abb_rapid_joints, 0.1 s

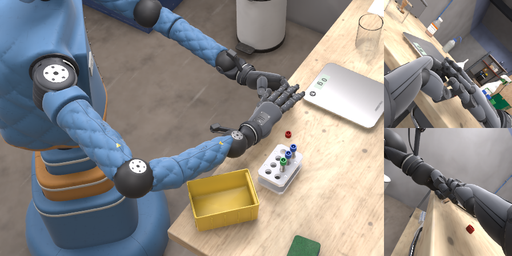R joints 81 64 -95 93 -1 6 80, 634 -276 1, 46 35 -82, 65 49 58, 27, tips 58 103 74, 33 141 99, 6 152 101, -22 144 97. L joints 66 -14 -69 40 41 3 95, 649 -261 40, 3 -100 -10, -100 -3 0, 27, tips 16 -25 123, 25 -68 125, 6 -68 124, -13 -40 67. Torso joints 307. Camera 315 -1375 1409, 5 62 -78, 98 -17 -7
T_ROB_R: MoveAbsJ [81.3,63.8,-94.8,93.1,-0.6,6.2,80.2], vmax, fine, tool0;
T_ROB_R: g_MoveTo 27.0;
T_ROB_R: Set_thumb [58.1,103.2,74.1];
T_ROB_R: Set_index [33.1,141.0,99.0];
T_ROB_R: Set_middle [5.6,152.5,101.4];
T_ROB_R: Set_ring [-21.9,144.1,97.0];
T_ROB_L: MoveAbsJ [65.8,-14.1,-69.5,40.0,40.9,2.8,94.9], vmax, fine, tool0;
T_ROB_L: g_MoveTo 26.7;
T_ROB_L: Set_thumb [16.0,-25.0,123.0];
T_ROB_L: Set_index [25.5,-68.4,124.5];
T_ROB_L: Set_middle [5.6,-67.9,124.2];
T_ROB_L: Set_ring [-13.1,-40.2,67.2];
Set_torso [307.4];

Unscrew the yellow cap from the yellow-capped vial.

T_ROB_R: MoveAbsJ [81.5,64.1,-95.2,93.5,-0.6,6.0,80.2], vmax, fine, tool0;
T_ROB_R: g_MoveTo 26.3;
T_ROB_R: Set_thumb [57.9,103.3,74.2];
T_ROB_R: Set_index [33.2,142.7,96.7];
T_ROB_R: Set_middle [5.6,150.6,103.4];
T_ROB_R: Set_ring [-21.6,143.7,97.0];
T_ROB_L: MoveAbsJ [65.6,-13.8,-69.3,40.5,40.9,2.6,94.8], vmax, fine, tool0;
T_ROB_L: g_MoveTo 27.0;
T_ROB_L: Set_thumb [16.2,-25.3,122.4];
T_ROB_L: Set_index [25.5,-68.1,124.5];
T_ROB_L: Set_middle [5.6,-67.5,124.2];
T_ROB_L: Set_ring [-13.0,-40.1,67.1];
